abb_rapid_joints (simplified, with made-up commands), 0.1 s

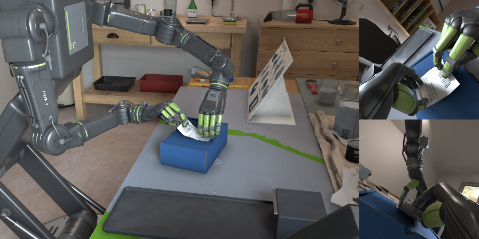R joints 4 2 -61 91 -92 -76 90, 435 -1 829, 83 -23 -51, 49 -13 86, 0, tips 14 42 123, 24 51 125, 3 51 125, -10 43 56, -22 42 51. L joints 75 12 -96 56 119 -59 -73, 513 -19 814, 0 0 -100, 25 97 0, 29, tips 15 -24 124, 21 -69 125, 4 -68 125, -13 -70 121, -27 -72 109. Torso joints 410. Base. Camera 567 -1153 1324, -12 92 -38, 99 13 0
T_ROB_R: MoveAbsJ [4.1,2.2,-60.6,90.9,-92.0,-75.6,90.5], v10, fine, tool0;
T_ROB_R: g_MoveTo 0.0;
T_ROB_R: Set_thumb [14.4,41.6,123.0];
T_ROB_R: Set_index [24.4,51.1,124.8];
T_ROB_R: Set_middle [2.8,50.8,124.8];
T_ROB_R: Set_ring [-10.0,43.2,55.8];
T_ROB_R: Set_little [-21.8,41.9,50.9];
T_ROB_L: MoveAbsJ [75.5,12.1,-95.8,56.4,119.3,-59.4,-73.2], v10, fine, tool0;
T_ROB_L: g_MoveTo 29.5;
T_ROB_L: Set_thumb [15.3,-24.2,124.2];
T_ROB_L: Set_index [21.0,-69.0,125.1];
T_ROB_L: Set_middle [3.7,-68.3,124.7];
T_ROB_L: Set_ring [-12.6,-70.3,121.3];
T_ROB_L: Set_little [-27.2,-71.7,109.1];
Set_torso [410.5];
Set_base [0.0,0.0,0.0];

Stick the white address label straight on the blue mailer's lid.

T_ROB_R: MoveAbsJ [4.1,2.2,-60.6,90.9,-92.0,-75.6,90.4], v10, fine, tool0;
T_ROB_R: Set_thumb [14.5,39.6,123.0];
T_ROB_R: Set_index [24.1,53.2,124.8];
T_ROB_R: Set_middle [5.0,53.0,124.9];
T_ROB_R: Set_ring [-10.2,43.5,56.1];
T_ROB_R: Set_little [-21.5,42.0,51.1];
T_ROB_L: MoveAbsJ [75.0,11.9,-95.9,55.8,119.1,-59.3,-73.7], v40, fine, tool0;
T_ROB_L: g_MoveTo 30.8;
T_ROB_L: Set_thumb [14.8,-24.6,124.2];
T_ROB_L: Set_index [21.0,-69.3,125.5];
T_ROB_L: Set_middle [3.2,-71.1,125.8];
T_ROB_L: Set_ring [-12.6,-70.2,121.3];
T_ROB_L: Set_little [-28.0,-71.8,109.1];
